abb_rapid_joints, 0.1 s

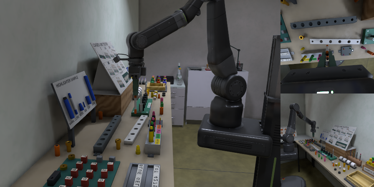R joints -36 24 94 0 62 22, 443 194 201, 1 0 -100, 25 -97 0, 9. Torso joints 443. Base. Camera 54 1136 437, 35 -91 -23, -93 -36 0
MoveAbsJ [-35.7,23.7,94.2,-0.2,61.8,21.6], vmax, fine, tool0;
g_MoveTo 9.3;
Set_torso [443.0];
Set_base [0.0,0.0,0.0];

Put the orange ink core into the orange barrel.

MoveAbsJ [-38.6,18.0,100.3,-0.1,61.6,24.4], vmax, fine, tool0;
g_MoveTo 6.6;
Set_base [-0.1,0.2,0.0];
